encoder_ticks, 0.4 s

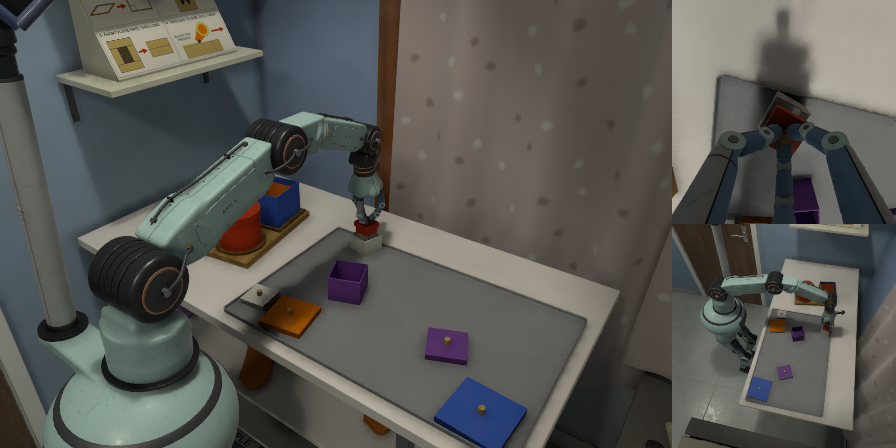R joints -3 63 44 1 62 108, 714 45 110, 12 2 -99, -26 -96 -5, 8, tips 0 -11 146, 10 6 146, -11 7 145. Torso joints 314. Base. Camera -376 -699 862, 68 53 -51, 61 -79 -2
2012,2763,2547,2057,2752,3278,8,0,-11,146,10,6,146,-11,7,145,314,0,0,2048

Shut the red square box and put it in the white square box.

2012,2803,2541,2057,2716,3279,0,0,-3,142,0,0,140,-2,1,140,314,0,0,2048
